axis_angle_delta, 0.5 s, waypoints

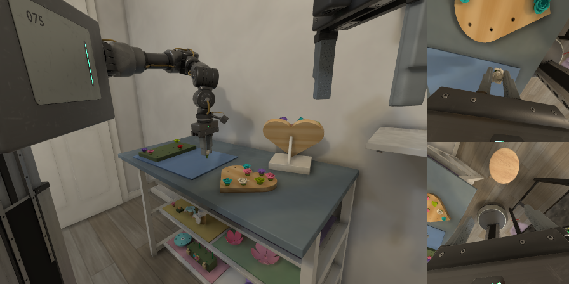R 574 -234 336, 0 0 -100, 0 -100 0, 110. L 406 321 102, 0 0 -100, -69 -73 0, 23. Camera 411 -453 345, 3 97 -26, 100 -4 -5

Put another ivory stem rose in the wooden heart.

right position: 0.0 0.0 0.0; rotation: 0.19 0.31 -0.93 0.1
left position: 6.8 -7.9 -1.4; rotation: 0.08 0.15 -0.99 1.1; gripper: 2.2
